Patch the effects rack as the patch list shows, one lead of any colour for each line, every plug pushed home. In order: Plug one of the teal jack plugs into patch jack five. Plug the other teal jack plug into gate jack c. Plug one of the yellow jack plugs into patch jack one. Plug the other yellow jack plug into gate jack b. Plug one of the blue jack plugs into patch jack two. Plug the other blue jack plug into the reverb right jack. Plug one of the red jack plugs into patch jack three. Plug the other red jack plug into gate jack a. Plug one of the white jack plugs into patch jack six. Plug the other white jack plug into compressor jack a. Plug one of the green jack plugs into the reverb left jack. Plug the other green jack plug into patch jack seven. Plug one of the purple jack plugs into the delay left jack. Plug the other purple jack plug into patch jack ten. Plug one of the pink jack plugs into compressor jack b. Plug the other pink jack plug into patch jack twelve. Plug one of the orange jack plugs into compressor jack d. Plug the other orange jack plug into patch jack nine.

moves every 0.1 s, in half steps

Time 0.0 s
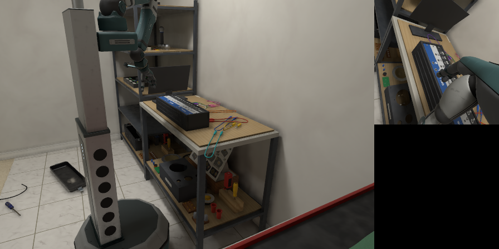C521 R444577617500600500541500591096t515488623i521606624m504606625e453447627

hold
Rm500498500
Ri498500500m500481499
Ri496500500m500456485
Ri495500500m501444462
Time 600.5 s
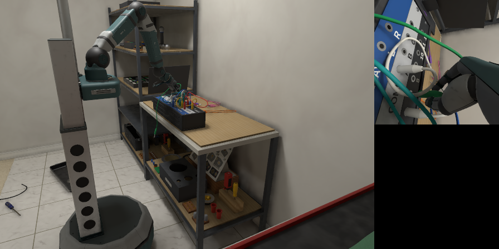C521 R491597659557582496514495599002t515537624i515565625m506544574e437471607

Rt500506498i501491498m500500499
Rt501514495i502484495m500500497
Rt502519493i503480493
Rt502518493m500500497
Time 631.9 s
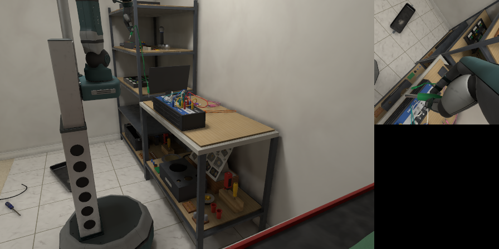C521 R419496645536588468463545582002t515535624i516557625m507545562e391444555

hold
hold
hold
hold
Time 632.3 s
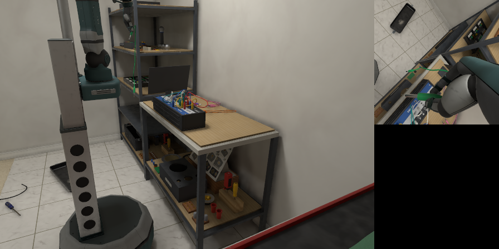C521 R419496645536588468463545582001t515535624i516557625m507545562e391444555

hold
hold
hold
hold
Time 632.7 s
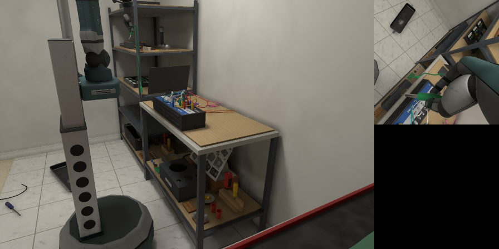C521 R419496645536588468463545582001t515535624i516557625m507545562e391444555

hold
hold
hold
hold
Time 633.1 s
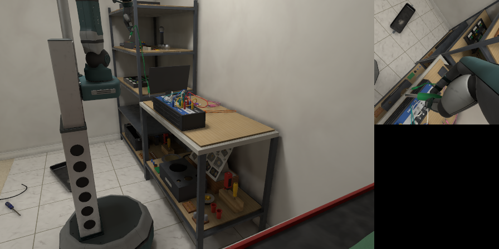C521 R419496645536588468463545582001t515535624i516557625m507545562e391444555

hold
hold
hold
hold
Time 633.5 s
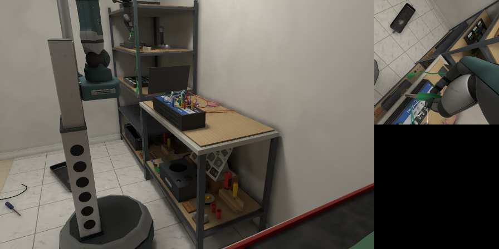C521 R419496645536588468463545582001t515535624i516557625m507545562e391444555

hold
hold
Rt506522492
hold
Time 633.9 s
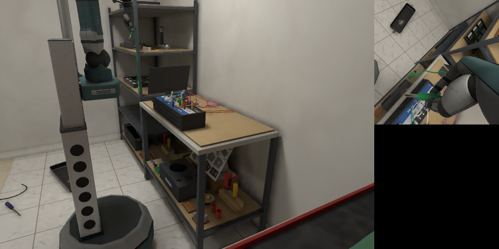C521 R419496645536588468463545582002t515535624i516557625m507545562e391444555

R500498500
R500488500e500484500
R500470500e500466500
R500456500e500454500
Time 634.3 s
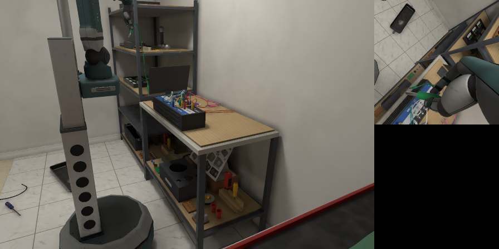C521 R419491645536588468463545582002t517535624i516557625m507545562e391441555

R500452498e500454500
R500454500e500456500
R500466500e500460500
R500484500
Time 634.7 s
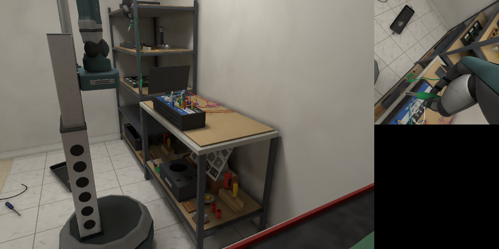C521 R419483645536588468463545582002t517535624i516557625m507545562e391432555

hold
hold
Rt503522491
hold
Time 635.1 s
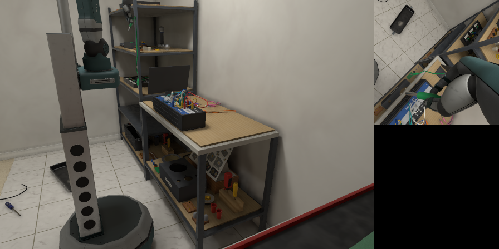C521 R419483645536588468463545582002t517535624i516557625m507545562e391431554

hold
hold
R501532494500498500500
R501566488498496500500
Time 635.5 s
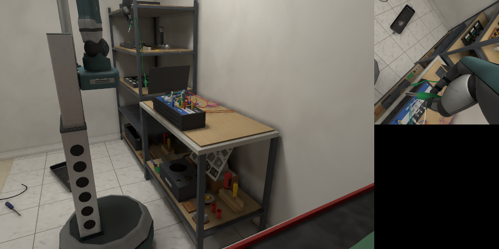C521 R419488645536588468463545581002t516535624i516557625m507545562e390431554

R499586485498494500500
R499590485500494498500
R499594485500494498500
R501596484500494498500
